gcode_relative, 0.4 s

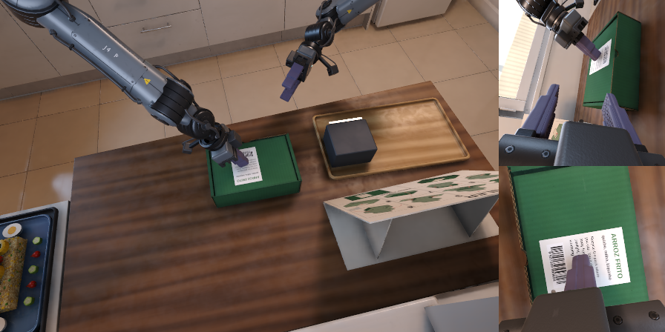R 447 -125 876, 7 42 -90, 100 0 8, 0. L 289 37 952, 74 -65 -18, -24 0 -97, 60. Base. Camera 865 -125 1594, -49 2 -87, 17 98 -7

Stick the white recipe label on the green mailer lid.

T1 G91 G1 X-1.0 Y-0.1 Z14.4
T2 G91 G1 X-0.6 Y0.4 Z0.6
